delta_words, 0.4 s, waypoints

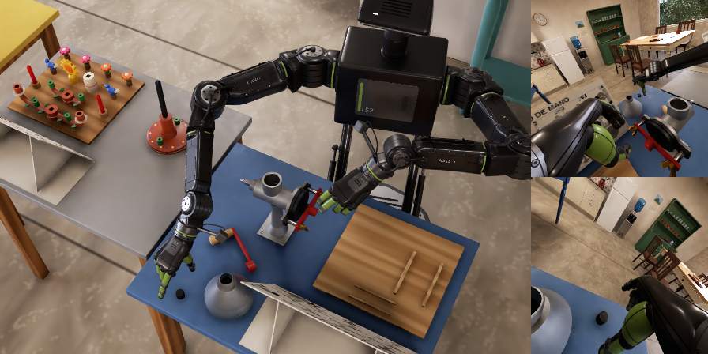R -289 1607 880, -7 98 -16, -63 -17 -76, 71, tips 15 -12 123, 15 105 123, 6 43 75, -10 40 66, -21 39 59. L 113 1401 988, -34 92 21, 73 12 67, 34, tips 15 -22 124, 24 -71 125, 6 -71 125, -10 -40 66, -21 -39 60. Base. Camera 2475, -3 80 60, 100 3 0

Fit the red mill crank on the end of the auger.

R left 1 down 1 away 1 tipaway 1 cw 5 tipright 2 close 25t500518502i500481502m500500500r500500500l500500500 L right 0 open 1t500500500m500500500l500500500
